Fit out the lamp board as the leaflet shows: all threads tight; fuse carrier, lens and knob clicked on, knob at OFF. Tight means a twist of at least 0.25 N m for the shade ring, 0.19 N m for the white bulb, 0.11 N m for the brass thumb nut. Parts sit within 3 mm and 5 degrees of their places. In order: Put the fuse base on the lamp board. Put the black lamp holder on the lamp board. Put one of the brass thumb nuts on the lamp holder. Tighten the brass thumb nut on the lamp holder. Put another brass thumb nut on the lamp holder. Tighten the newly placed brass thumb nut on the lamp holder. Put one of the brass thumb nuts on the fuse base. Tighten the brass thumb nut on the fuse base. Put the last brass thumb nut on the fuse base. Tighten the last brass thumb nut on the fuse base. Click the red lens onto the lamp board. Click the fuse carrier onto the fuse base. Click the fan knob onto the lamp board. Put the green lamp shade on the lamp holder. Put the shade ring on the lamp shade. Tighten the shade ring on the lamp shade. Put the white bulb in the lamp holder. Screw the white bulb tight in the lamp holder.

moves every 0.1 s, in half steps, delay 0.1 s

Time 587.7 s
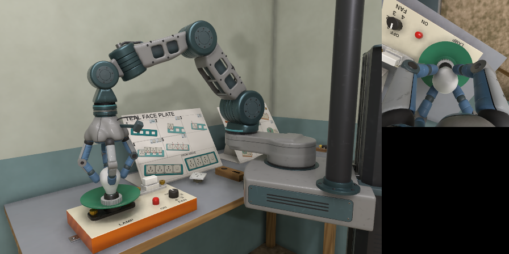C509 R445559418500600500409500458049t500466656i534500657m500534657r466500657e505468450

R500500500500566500500
R500500500500592500500e500502502
R500500500500610500500
R500500500500618500500
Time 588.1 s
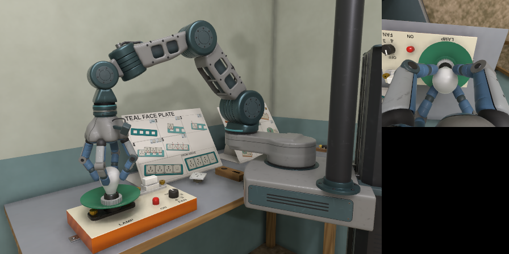C509 R445559418500600500400500510049t500466656i534500657m500534657r466500657e505468450

R500500500500614500500
R500500500500588500500
R500500500500560500500
R500500500500544500500
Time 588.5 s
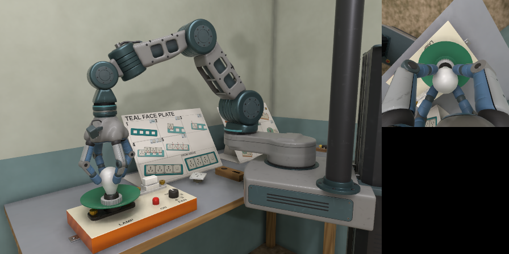C509 R445559418500600500433500574049t500466656i534500657m500534657r466500657e505467449

R500500500500538500500
R500500500500534500500
R500500500500534502500
R500500500500534502500
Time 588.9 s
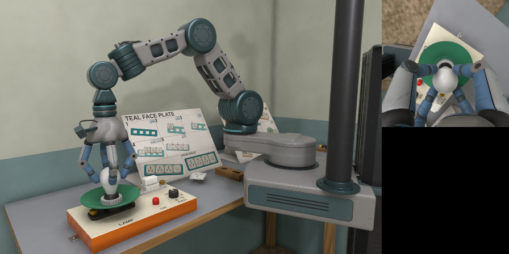C509 R445559418500600500456500590049t500466656i534500657m500534657r466500657e505467448

R500500500500534500500
R500500500500534500500
R500500500500534500500
R500500500500536500500
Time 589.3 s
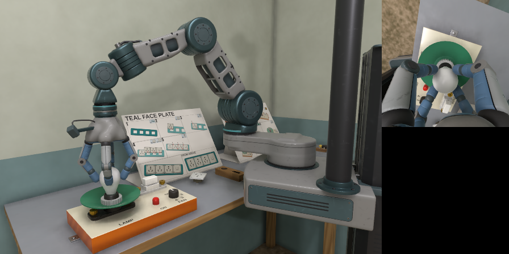C509 R445559418500600500477500597049t500466656i534500657m500534657r466500657e505466448

R500500500500534500500
R500500500500526500500
R500500500500518500500
R500500500500492500500
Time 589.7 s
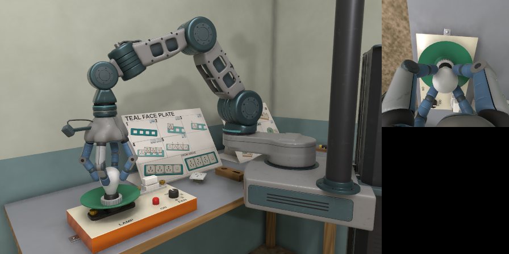C509 R445559418500600500501500600049t500466656i534500657m500534657r466500657e505466448

hold
hold
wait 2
Rt500505498i492500497m500492497r509500497
Rt500499500i499500500m500501500r499500500
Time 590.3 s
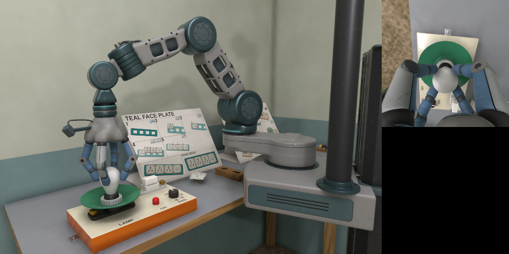C509 R445559418500600500497500600051t500465656i535500657m500535657r465500657e505466448

Rt500498500i502500500m500502500r498500500
Rt500496500i504500500m500504500r496500500
Rt500494500i506500500m500506500r494500500
Rt500495501i506500500m500506500r494500500
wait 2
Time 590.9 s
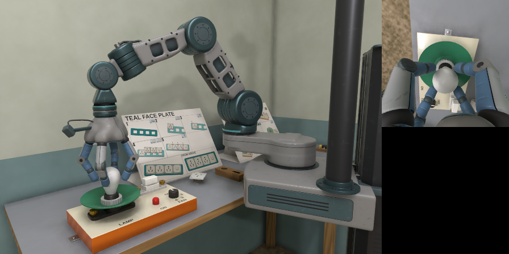C509 R445559418500600500496500600062t500459657i540500657m500540657r459500657e505466448

Rt500499500
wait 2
R500488500t500488500i512500500m500512500r488500500
R502474500t500476500i524500500m500524500r476500500
R508454503500500502500t500476500i525500500m500525500r475500500
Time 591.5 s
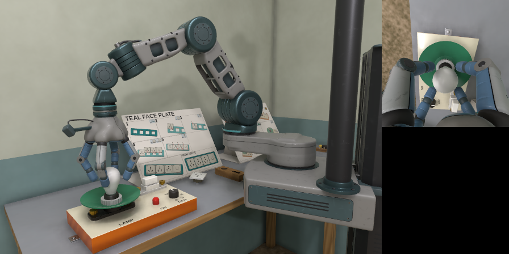C509 R445558418500600500496500600071t500455657i544500657m500544657r455500657e505466448

R517438506499500508500m500517500
R529440511495500527500t500494500
R540450516490500543500t500498500
R548446521489502551500
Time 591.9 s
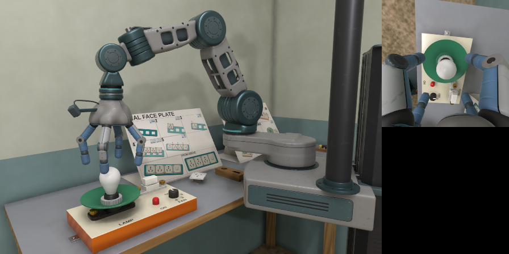C509 R448547419491600499496501600118t500432657i568500657m500568657r432500657e515460453

R548436521491502549500
R550426521492502541500
R552422521493504533500
R544434520495504525500
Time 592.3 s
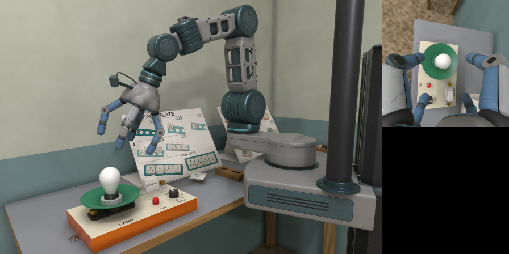C509 R458533423457590492496507600119t500431657i569500657m500569657r431500657e541453469

R531454513498502516500
R517476504499500508500
hold
hold
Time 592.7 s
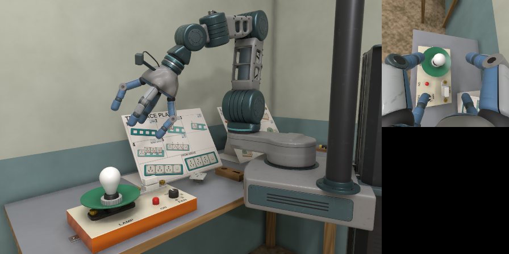C509 R465523426444582490496510599119t500431657i569500657m500569657r431500657e551454480

hold
hold
hold
hold
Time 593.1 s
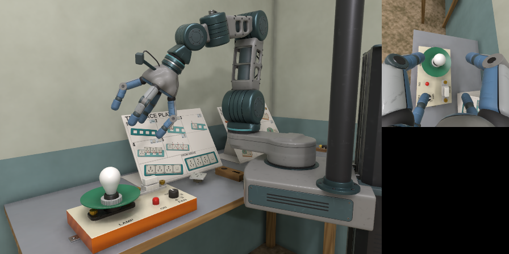C509 R465523426444582490496510599119t500431657i569500657m500569657r431500657e551454480

hold
hold
hold
hold
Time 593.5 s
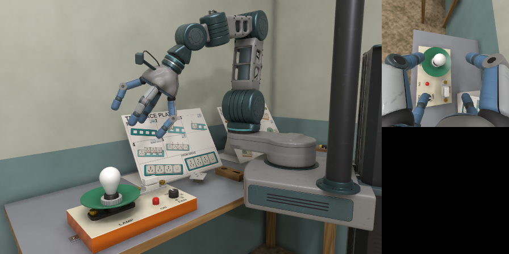C509 R465523426444582490496510599119t500431657i569500657m500569657r431500657e551454480

hold
hold
hold
hold
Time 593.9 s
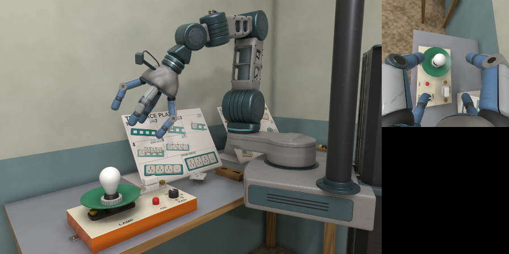C509 R465523426444582490496510599119t500431657i569500657m500569657r431500657e551454480

done
